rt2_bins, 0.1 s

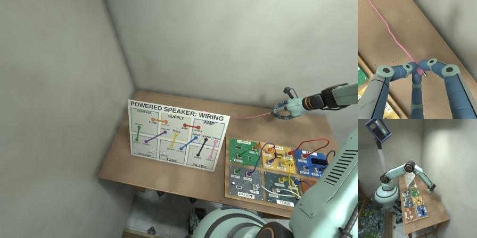R 574 -174 112, 26 37 -89, 42 -87 -24, 6, tips 0 -8 144, 12 5 145, -11 5 145. Base. Camera 37 224 754, 53 11 -84, 20 -98 0

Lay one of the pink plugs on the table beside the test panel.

0 128 111 119 136 144 110 251 128 128 128 128 128 128 128 128 128 128 128 128
